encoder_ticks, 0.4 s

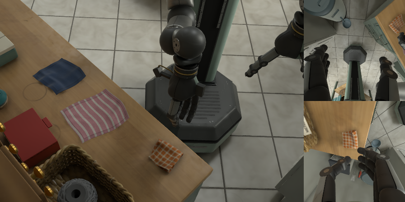R joints 26 -11 9 102 -34 -113 -122, 616 -194 943, 30 -1 -95, -79 56 -25, 17, tips 0 -18 145, 23 17 147, 0 17 147, -23 17 147. L joints 123 11 -119 89 -69 33 -105, 558 53 1080, 0 0 -100, 0 -100 0, 126, tips 0 76 145, 23 -74 147, 0 -74 147, -23 -74 147. Torso joints 757. Camera 1133 -310 1740, -58 4 -81, 0 100 5
2345,1923,2151,3212,1660,766,665,17,0,-18,145,23,17,147,0,17,147,-23,17,147,3448,2175,697,3060,1262,2420,859,126,0,76,145,23,-74,147,0,-74,147,-23,-74,147,757

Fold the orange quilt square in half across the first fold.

2251,1947,2061,3370,1786,747,600,39,0,-31,145,23,29,147,0,29,147,-23,29,147,3447,2174,695,3056,1262,2420,857,126,0,76,145,23,-74,147,0,-74,147,-23,-74,147,757
